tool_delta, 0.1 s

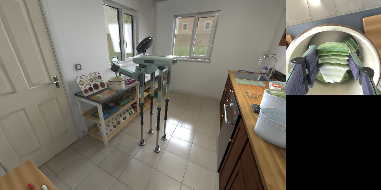R -373 464 1768, 7 100 -6, -66 0 -75, 52. Base. Camera 1467, 0 41 91, 100 1 0

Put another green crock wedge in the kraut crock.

R500500510500500500488 B500500500
